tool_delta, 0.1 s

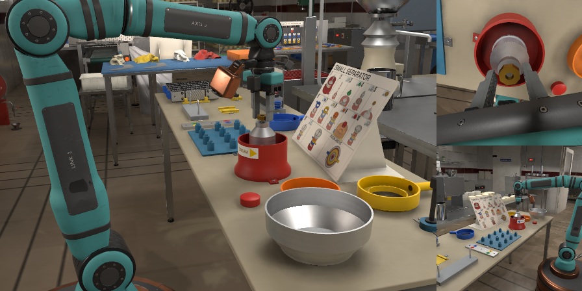R 115 287 1182, 0 100 0, 65 0 -76, 41. Camera 445, -1 30 95, 100 3 0

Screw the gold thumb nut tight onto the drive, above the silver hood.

R500500500500500441500
